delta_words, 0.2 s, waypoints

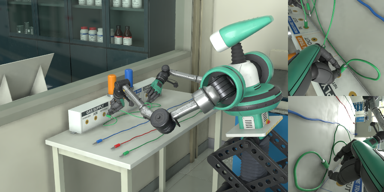R 24 753 2377, -64 77 -4, 6 0 -100, 15, tips 15 25 124, 15 68 126, 6 44 75, -10 40 66, -22 39 60. L -187 733 2111, -69 72 10, -47 -33 -82, 0, tips 15 -42 122, 17 -53 124, 6 -44 65, -10 -42 58, -21 -41 53. Base. Camera 1574, 0 29 96, 100 0 0

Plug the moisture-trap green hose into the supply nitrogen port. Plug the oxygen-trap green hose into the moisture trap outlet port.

R down 1 tipaway 0 close 1t500501500i500500500m500499500r500500500l500500500 L left 1 down 3 near 1 tipaway 0t500501502i499499502m500501509r500502508l500502507 B500500500
